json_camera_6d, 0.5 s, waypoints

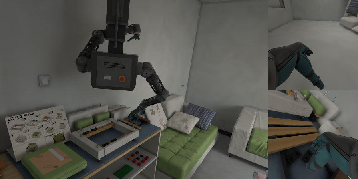R -9 338 1927, -9 97 24, -100 -9 -2, 55, tips 15 12 124, 24 82 125, 6 82 126, -10 40 66. L -21 -518 1805, -59 32 74, -63 40 -67, 96, tips 15 12 123, 21 -106 124, 4 -106 125, -13 -107 122. Base. Camera 864, 9 -96 -25
{"right": {"position": [-0.009, 0.338, 1.927], "rotation": [-0.003, 0.237, -0.971, -0.996, -0.086, -0.018], "gripper": 0.055, "thumb": [0.015, 0.012, 0.124], "index": [0.024, 0.082, 0.125], "middle": [0.006, 0.082, 0.126], "ring": [-0.010, 0.040, 0.066]}, "left": {"position": [-0.021, -0.518, 1.805], "rotation": [0.505, 0.862, 0.037, -0.627, 0.396, -0.672], "gripper": 0.096, "thumb": [0.015, 0.012, 0.123], "index": [0.021, -0.106, 0.124], "middle": [0.004, -0.106, 0.125], "ring": [-0.013, -0.107, 0.122]}, "base": [0.000, 0.000, 0.000]}

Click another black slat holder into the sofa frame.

{"right": {"position": [-0.012, 0.350, 1.926], "rotation": [-0.172, 0.219, -0.960, -0.981, -0.128, 0.147], "gripper": 0.055, "thumb": [0.015, 0.012, 0.124], "index": [0.024, 0.082, 0.125], "middle": [0.006, 0.082, 0.126], "ring": [-0.010, 0.040, 0.066]}, "left": {"position": [-0.021, -0.518, 1.804], "rotation": [0.506, 0.862, 0.037, -0.627, 0.396, -0.671], "gripper": 0.096, "thumb": [0.015, 0.012, 0.123], "index": [0.021, -0.106, 0.124], "middle": [0.004, -0.106, 0.125], "ring": [-0.013, -0.107, 0.122]}, "base": [0.000, 0.000, 0.000]}
